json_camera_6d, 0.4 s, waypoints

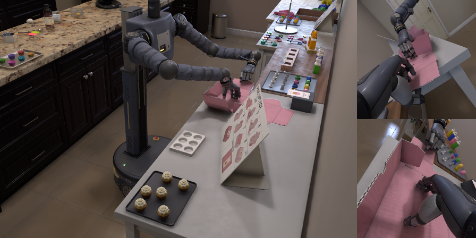R 283 -110 2033, -1 85 53, 63 -40 67, 85, tips 15 -4 124, 21 97 125, 4 97 125, -13 97 122, -28 97 106. L 393 -214 2214, -22 97 12, 40 -3 92, 17, tips 16 -24 106, 17 -69 107, 6 -43 73, -10 -40 65, -21 -39 59. Base. Camera 964, 3 -86 -52
{"right": {"position": [0.283, -0.110, 2.033], "rotation": [-0.780, -0.338, 0.526, 0.625, -0.402, 0.669], "gripper": 0.085, "thumb": [0.015, -0.004, 0.124], "index": [0.021, 0.097, 0.125], "middle": [0.004, 0.097, 0.125], "ring": [-0.013, 0.097, 0.122], "little": [-0.028, 0.097, 0.106]}, "left": {"position": [0.393, -0.214, 2.214], "rotation": [-0.890, -0.254, 0.378, 0.397, -0.026, 0.917], "gripper": 0.017, "thumb": [0.016, -0.024, 0.106], "index": [0.017, -0.069, 0.107], "middle": [0.006, -0.043, 0.073], "ring": [-0.010, -0.040, 0.065], "little": [-0.021, -0.039, 0.059]}, "base": [0.000, 0.000, 0.000]}

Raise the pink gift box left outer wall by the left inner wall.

{"right": {"position": [0.282, -0.096, 2.037], "rotation": [-0.780, -0.344, 0.522, 0.625, -0.393, 0.674], "gripper": 0.070, "thumb": [0.011, 0.003, 0.125], "index": [0.021, 0.097, 0.125], "middle": [0.002, 0.098, 0.126], "ring": [-0.013, 0.097, 0.121], "little": [-0.028, 0.097, 0.106]}, "left": {"position": [0.392, -0.229, 2.197], "rotation": [-0.894, -0.227, 0.385, 0.401, -0.024, 0.916], "gripper": 0.010, "thumb": [0.017, -0.029, 0.104], "index": [0.018, -0.063, 0.105], "middle": [0.006, -0.043, 0.069], "ring": [-0.010, -0.041, 0.061], "little": [-0.020, -0.040, 0.055]}, "base": [0.000, 0.000, 0.000]}
